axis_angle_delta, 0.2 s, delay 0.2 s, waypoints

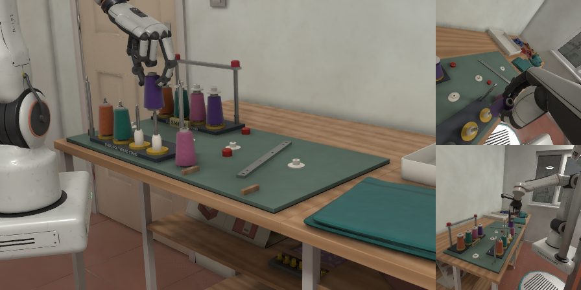R 352 300 220, 1 0 -100, 83 -56 1, 32, tips 21 38 176, 34 91 177, 8 92 178, -15 61 80, -31 60 72. Base. Camera 281 -1173 466, 15 95 -28, 99 -17 -3

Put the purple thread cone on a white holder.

position: 0.0 0.0 -4.5; rotation: 0.20 0.36 -0.91 0.8; gripper: 1.7; thumb: 0.1 1.4 -0.3; index: -0.1 -0.5 -0.1; middle: 0.0 -0.8 -0.3; ring: 0.0 0.0 0.0; little: 0.1 0.0 0.0
base: 0.0 0.0 0.0
